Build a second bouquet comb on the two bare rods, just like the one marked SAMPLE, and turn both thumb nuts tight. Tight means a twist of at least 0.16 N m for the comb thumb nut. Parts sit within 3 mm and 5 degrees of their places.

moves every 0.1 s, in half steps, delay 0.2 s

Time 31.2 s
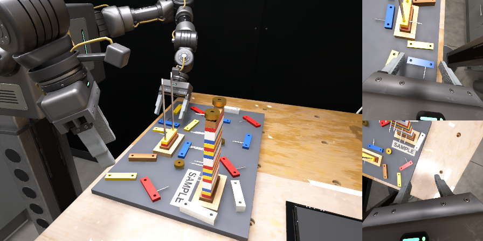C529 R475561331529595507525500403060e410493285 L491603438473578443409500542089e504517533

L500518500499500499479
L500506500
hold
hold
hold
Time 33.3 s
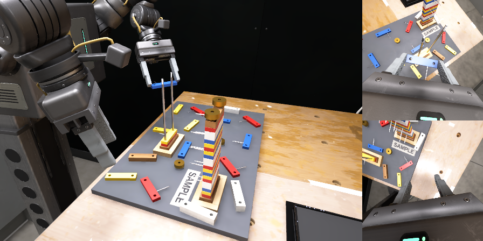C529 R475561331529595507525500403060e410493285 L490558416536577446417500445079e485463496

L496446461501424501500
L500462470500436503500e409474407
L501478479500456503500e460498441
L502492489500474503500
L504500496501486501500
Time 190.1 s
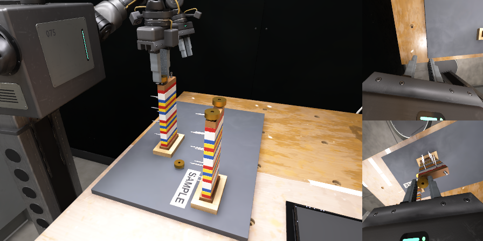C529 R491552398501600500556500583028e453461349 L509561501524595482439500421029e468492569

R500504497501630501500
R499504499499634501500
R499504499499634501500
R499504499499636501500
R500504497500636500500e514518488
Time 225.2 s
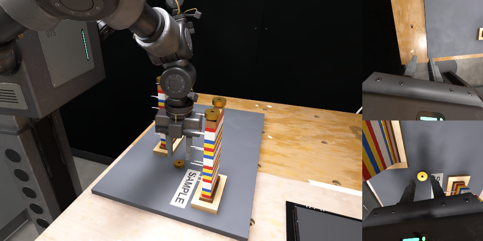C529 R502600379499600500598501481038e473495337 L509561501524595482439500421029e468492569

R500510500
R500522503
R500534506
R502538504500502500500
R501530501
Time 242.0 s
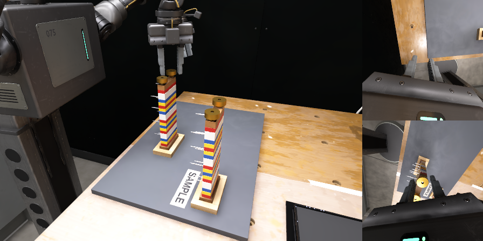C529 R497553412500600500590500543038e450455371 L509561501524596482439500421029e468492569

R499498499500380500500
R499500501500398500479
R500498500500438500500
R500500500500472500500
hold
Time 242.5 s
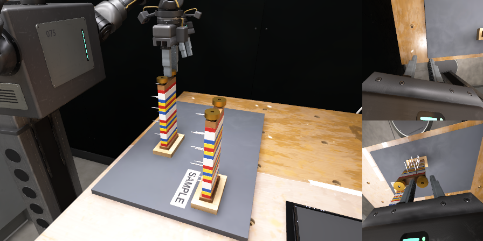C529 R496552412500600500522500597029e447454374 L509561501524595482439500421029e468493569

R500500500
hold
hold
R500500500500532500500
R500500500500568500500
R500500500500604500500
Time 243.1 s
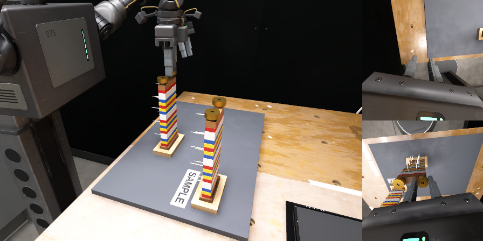C529 R496552412500600500525500597028e448454373 L509561501524595482439500421029e468493569

R500500500500622500500
R500500500500634500500
R500500500500636500500
R500500500501636501500
R500500500501636501500e521518481
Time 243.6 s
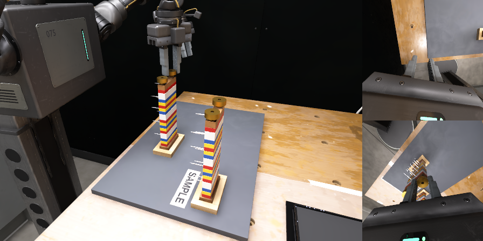C529 R496553412500600500590500544028e452458368 L509561501524595482439500421029e467493569

R500500500500636500500
R499500499500636500500
R499500499500636500500
R500500500500638500500
R500500500499636501500e518520489
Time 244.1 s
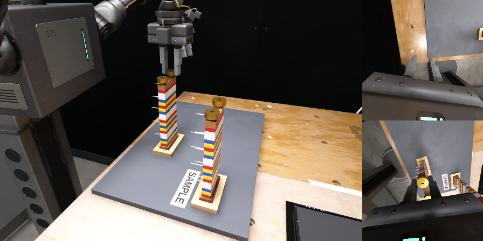C529 R497553412500600500579500439028e457462363 L509561501524595482439500421029e468493569

R499500501500636500500
R497500500500636500500
R497500500500636500500
R500500500501636501500e518520489
R500500500501636501500
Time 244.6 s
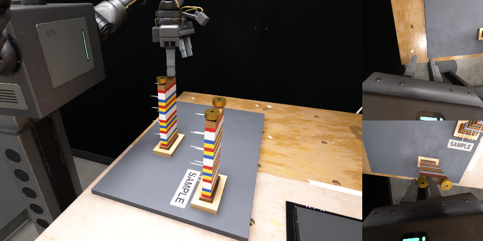C529 R497553412500600500480500402028e462468360 L509561501524595482439500421029e468493569

R499500501500636500500e514516494
R499500501500636500500e504506498
R499500501500636500500
R500500500500636500500e499498501
R500500500500638500500e501502499
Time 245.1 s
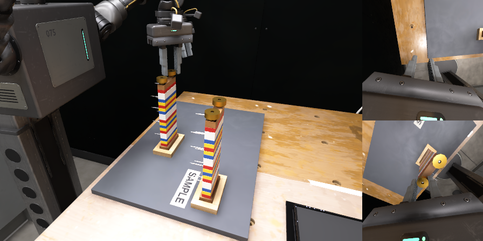C529 R496553412500600500401500485028e464471359 L509561501524596482439500421029e468492569

R500500500501634501500e494492503
R499500501500622500500
R500500500500600500514e501502499
R500500500500562500510
R500500500
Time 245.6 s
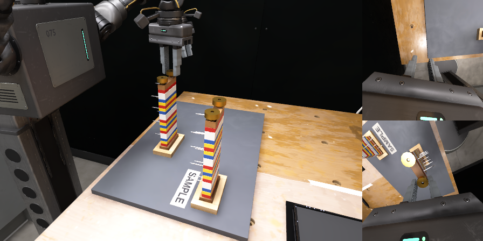C529 R496553412500600500430500572028e464471359 L509561501524595482439500421029e468492569

hold
R500500500500494500500
R500500500500466500500
R500500500500434500500
R500500500500400500500
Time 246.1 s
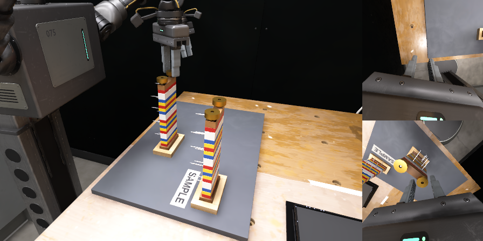C529 R497553412500600500440500580038e464471359 L509561501524595482439500421029e468492569

R500500500500380500500e482478508
R500500500500366500500
R499500499500364500500
R497498500500364500500e481476512
R499500499500364500500
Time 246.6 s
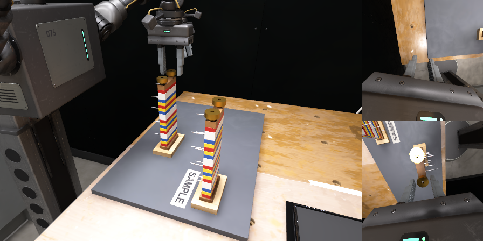C529 R497553412500600500400500508038e461467361 L509561501524595482439500421029e468492569

R500498500500362500500
R500500500500362500500e478478515
R500498500500364500500
R500500500500366500500
R500500500501364501500e478480518
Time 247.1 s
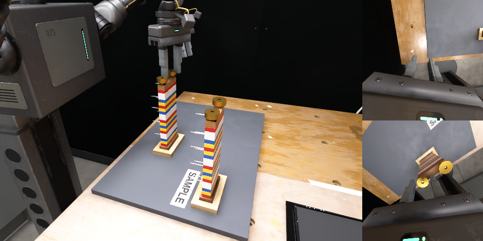C529 R497553412500600500449500414038e456461365 L509561501524596482439500421029e468492569

R500500497501364501500
R499500499500364500500
R500498500501364499500
R500500500501364499500
R500498500501364501500e490492507
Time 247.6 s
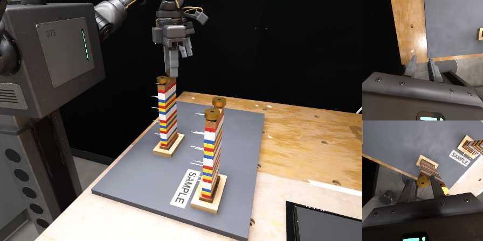C529 R496553412500600500564500423038e452457369 L509561501524596482439500421029e468492569

R500500500500362500500e500500500
R500500500500364500500
R500500500500364500500e500500500
R499500499500364500500
R500498500500364500500e501500499
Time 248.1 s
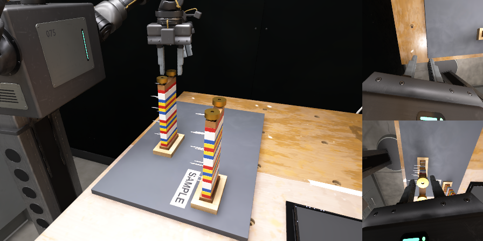C529 R497553412500600500599500512038e450456371 L509561501524596482439500421029e468493569

R500500500500366500500
R500500500500380500500
R500500497500400500479
R499500499500438500500
hold
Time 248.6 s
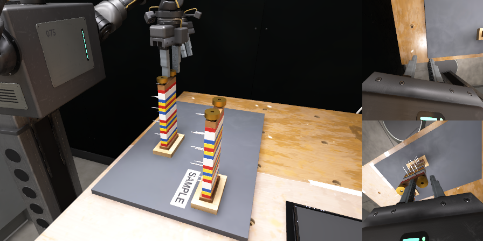C529 R497553412500600500539500592038e449455372 L509561501524596482439500421029e468492569

hold
R500500500
hold
hold
R500500500500532500500
R500500500500566500500
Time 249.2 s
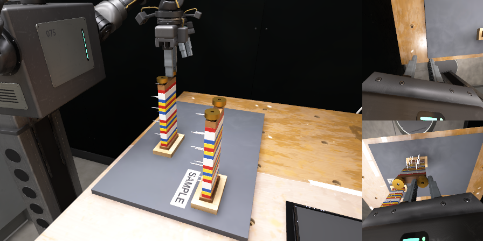C529 R497553412500600500520500598028e448454373 L509561501524595482439500421029e468492569

R500500500500602500500
R500500500500622500500
R500500500500634500500e519516480
R500500500500636500500
R499500501500636500500
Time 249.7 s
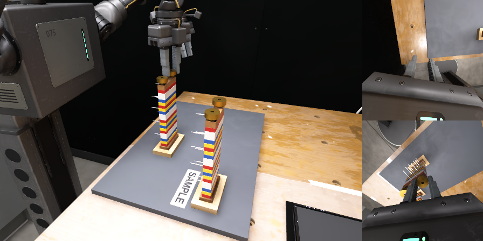C529 R497553412500600500584500554028e452457369 L509561501524595482439500421029e468492569

R499500501500636500500
R500500500500636500500e519518482
R500500500500636500500
R500500500500638500500
R499500501500636500500
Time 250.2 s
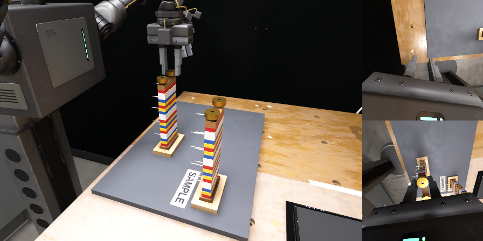C529 R497553412500600500586500448028e457462364 L509561501524595482439500421029e468492569

R499500501500636500500e516520485
R500500500500636500500
R500500500500636500500
R500500500500636500500
R499500501500636500500e517520491
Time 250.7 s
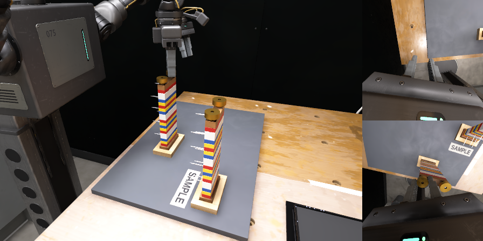C529 R497553412500600500492500400028e461467361 L509561501524595482439500421029e468493569

R499500501500636500500
R499500501500636500500e508510497
R500500500500636500500e504504498
R500500500500638500500
R500500500500636500500e500500500
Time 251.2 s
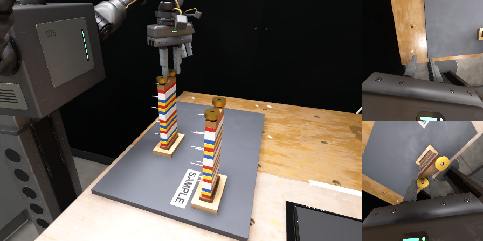C529 R497553412500600500407500464028e464470359 L509561501524595482439500421029e468492569

R500500500500636500500
R500500500500634500500e493492504
R499500501500622500500
R499500501500600500514e500500500
R500500500500562500510
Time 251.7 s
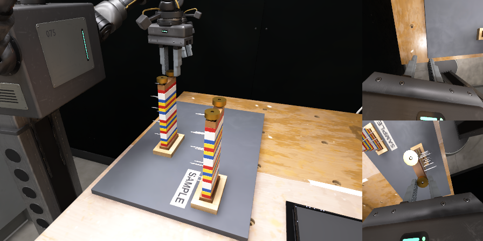C529 R497553412500600500424500565028e464471359 L509561501524596482439500421029e468493569

hold
R500500500
R500500500500494500500
R500500500500468500500
R500500500500436500500
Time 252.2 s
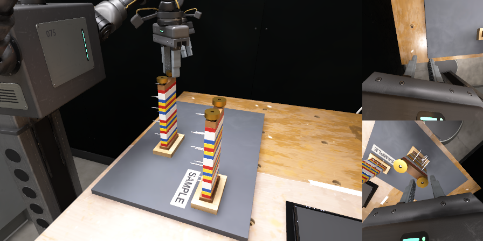C529 R497553412500600500444500583038e465471359 L509561501524595482439500421029e468492569

R499500499500404500500e486482506
R499500499500384500500
R497498500500376500500
R499498501500374500500e482480511
R500500500500374500500
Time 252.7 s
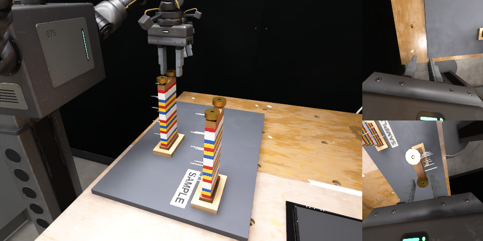C529 R496553412500600500403500523038e462468360 L509561501524595482439500421029e468492569

R500500500500374500500
R500500500500374500500e482478513
R500500500500374500500
R500498500500374500500
R499500499500374500500e481480515
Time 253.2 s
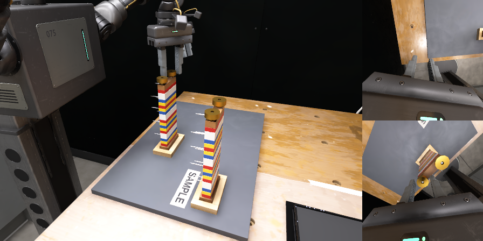C529 R497553412500600500430500428038e458463363 L509561501524595482439500421029e468492569

R500498500500374500500
R499500499500376500500
R500498500501374501500e479482516
R499500499501374501500
R500500500500374500500
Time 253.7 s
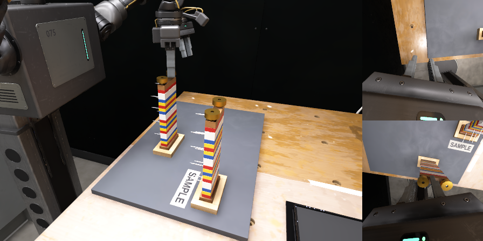C529 R496553412500600500526500403038e454459367 L509561501524595482439500421029e468492569

R500500500501374499500
R500500500501374499500e489490509
R501500499500374500500e494496503
R501500499500374500500e500500500
R501500499500378500500
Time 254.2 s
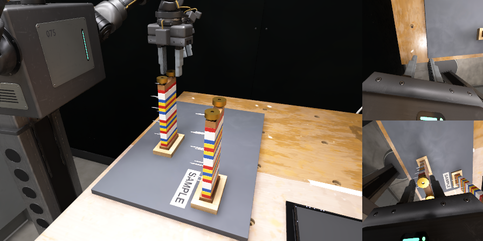C529 R496553412500600500596500473038e451456370 L509561501524595482439500421029e468492569

R500500500500386500500e503500497
R497500500500402500479
R499498501500438500500
hold
R500500500500496500500
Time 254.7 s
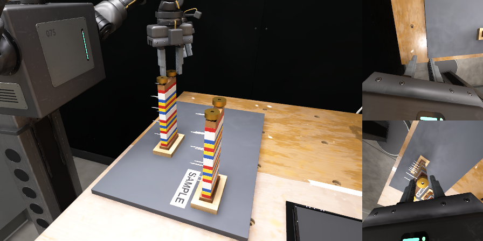C529 R496553412500600500585500553036e450456370 L509561501524595482439500421029e468492569

hold
hold
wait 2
R500500500500532500500
R500500500500566500500
R500500500500602500500
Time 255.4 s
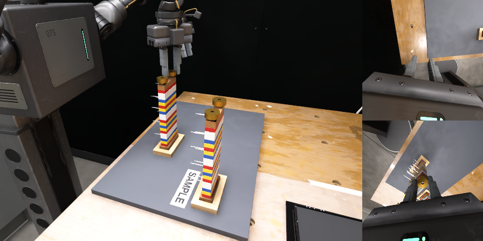C529 R496553412500600500586500551027e450456370 L509561501524595482439500421029e468492569

R500500500500622500500
R499500499500632500500
R499500499500634500500e518518481
R499500499500634500500
R499500499500636500500
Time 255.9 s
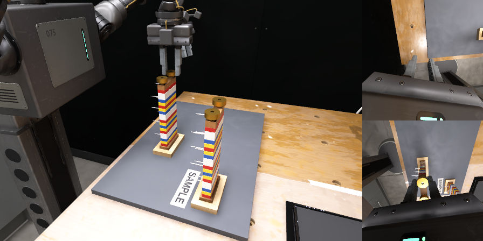C529 R497553412500600500586500449026e455460366 L509561501524596482439500421029e468492569

R499500499500636500500
R500500500501636501500e519520485
R500500500501634501500
R499500501501634501500
R499500501500636500500
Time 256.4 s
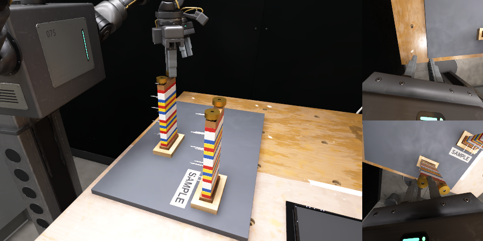C529 R497553412500600500504500400026e459465362 L509561501524595482439500421029e468492569

R499500501500634500500e518522489
R499500501501634501500
R499500501501634501500
R499500501501636501500e510512495
R499500501500628500500e500500500
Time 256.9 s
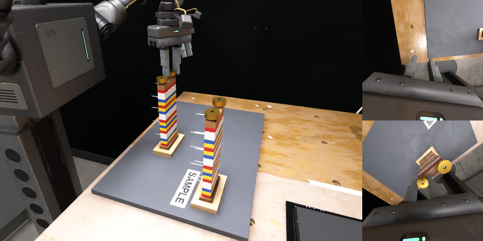C529 R497553412500600500413500451026e464470359 L509561501524596482439500421029e468493569

R499500501500602500500
R499500501500570500500
R500500500501538501500
hold
hold
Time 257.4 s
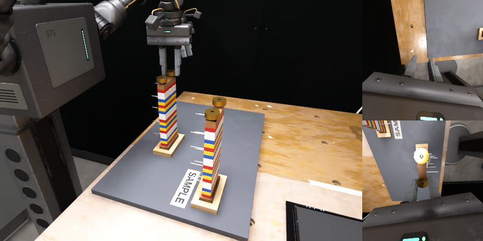C529 R497553412500600500403500523027e465471359 L509561501524595482439500421029e468493569

hold
R500500500500528500500e499498504
R500500500500554500500e493490507
R500500500500564500500
R499500499499554501500
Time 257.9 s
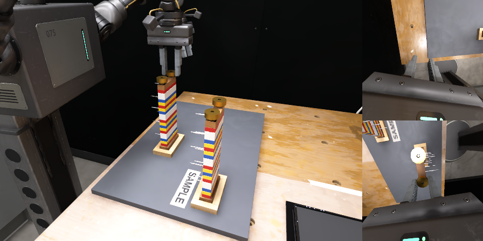C529 R497553412500600500409500542029e464471359 L509561501524596482439500421029e467493569

R497500500500534500500
hold
hold
hold
R500500500500500500515
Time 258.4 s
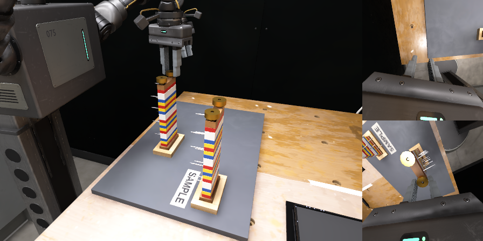C529 R496553412500600500419500559028e465471359 L509561501524595482439500421029e468493569

R500500500500500500510
hold
hold
hold
hold
R500494500
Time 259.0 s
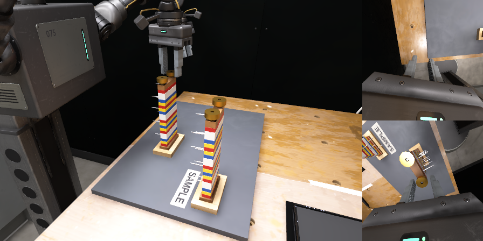C529 R496553412500600500419500559038e465471359 L509561501524595482439500421029e468493569

R500486500
R497470497500498500500
R491454495499492501500e472468504
R477448490499474501500e462458497
R458454480497452503500
R437466471496434502522
